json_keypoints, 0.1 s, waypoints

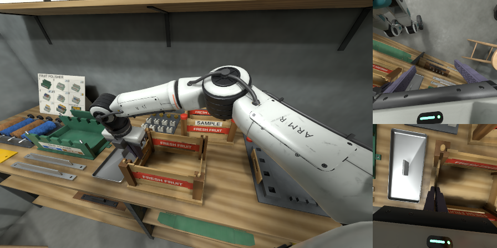R 538 44 108, 16 -10 -98, -52 -85 1, 5. L 381 381 297, 0 0 -100, 0 100 0, 128. Base. Camera 152 -29 526, 75 -27 -60, -34 -94 0
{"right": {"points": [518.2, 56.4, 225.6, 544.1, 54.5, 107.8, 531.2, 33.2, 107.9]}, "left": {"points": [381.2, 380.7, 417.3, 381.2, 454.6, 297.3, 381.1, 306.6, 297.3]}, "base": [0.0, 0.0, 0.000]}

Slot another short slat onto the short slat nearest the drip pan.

{"right": {"points": [517.9, 56.4, 224.3, 547.6, 60.7, 106.5, 527.4, 27.5, 106.6]}, "left": {"points": [381.0, 381.0, 417.5, 381.0, 455.0, 297.5, 381.0, 307.0, 297.5]}, "base": [0.0, -0.1, 0.000]}
